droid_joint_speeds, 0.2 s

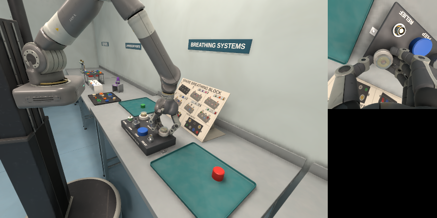R joints 26 43 13 106 -24 40 -155, 559 -133 82, -4 4 -100, -76 64 5, 51, tips 0 -36 175, 30 28 177, 0 38 178, -30 28 177. Torso joints 849. Base. Camera 355 -786 487, 26 88 -39, 96 -27 4

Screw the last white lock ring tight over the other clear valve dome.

[-0.10, -0.01, -0.14, 0.01, 0.22, -0.03, 0.59, 0.77, 0.000, 0.000, 0.000, 0.000, 0.000, 0.000, 0.000, 0.000, 0.000, 0.000, 0.000, 0.000, 0.000, 0.000, 0.000, 0.00]
